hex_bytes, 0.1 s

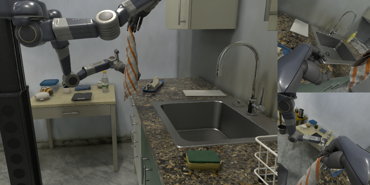R -43 6 1221, -36 93 10, -38 -24 89, 0, tips 13 47 123, 23 50 126, 2 48 126, -13 47 122, -28 49 109. L -43 287 1375, 12 37 -92, -99 0 -13, 32, tips 15 -23 124, 21 -70 126, 4 -70 126, -12 -71 122, -28 -73 110. Base. Camera 1334, 0 27 96, 100 1 0

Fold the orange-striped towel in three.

800800800800800800FFF8008008008008008008008008008008008008008008008077EC8647A087281DB0F7FF7E07FA8008237F38008127F380080C800800800800800800800
